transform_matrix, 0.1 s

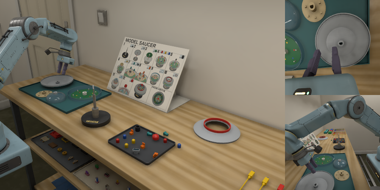R 561 285 85, -44 -4 -90, -8 100 -1, 32. Base. Camera -129 -993 552, 67 62 -41, 68 -73 0
matrix: -0.893 -0.080 -0.444 0.561 -0.069 0.997 -0.041 0.285 0.445 -0.006 -0.895 0.085; gripper: 0.032
base: 0.000 0.000 0.000

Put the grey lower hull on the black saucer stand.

matrix: -0.874 -0.083 -0.479 0.567 -0.070 0.997 -0.044 0.314 0.481 -0.005 -0.877 0.063
